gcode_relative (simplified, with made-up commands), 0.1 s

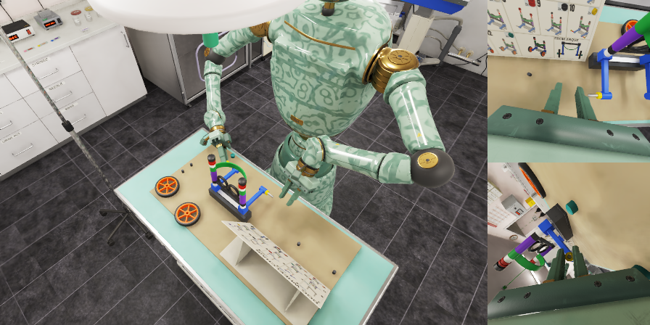R 427 -135 64, 52 81 -27, -47 0 -88, 15. L 430 172 129, 52 -9 -85, -17 -99 0, 27. Base. Camera 878 424 958, -44 -44 -78, -69 73 -2

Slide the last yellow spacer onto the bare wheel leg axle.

T1 G91 G1 X0.0 Y0.0 Z0.0 A0.0 B0.0 C0.0 S0.2
